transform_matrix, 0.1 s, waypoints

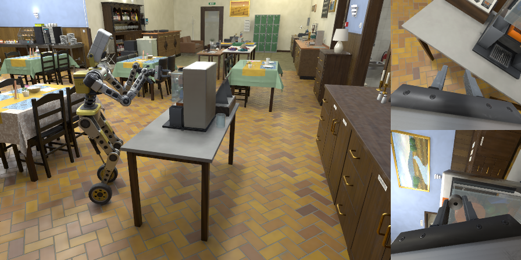R 652 -170 451, 92 -39 0, -15 -36 -92, 30. L 481 290 286, 64 0 -77, -1 -100 0, 39. Base. Camera 601 -2385 856, 11 92 -38, 99 -12 0
right matrix: -0.361 -0.153 0.920 0.652 -0.847 -0.359 -0.392 -0.170 0.390 -0.921 0.000 0.451; gripper: 0.030
left matrix: 0.767 -0.006 0.641 0.481 -0.005 -1.000 -0.005 0.290 0.641 0.001 -0.767 0.286; gripper: 0.039
base: 0.000 0.000 0.000

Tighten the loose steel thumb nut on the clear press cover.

right matrix: -0.359 -0.156 0.920 0.652 -0.842 -0.370 -0.392 -0.170 0.402 -0.916 0.002 0.449; gripper: 0.042
left matrix: 0.764 -0.008 0.645 0.481 -0.006 -1.000 -0.005 0.288 0.645 0.000 -0.764 0.285
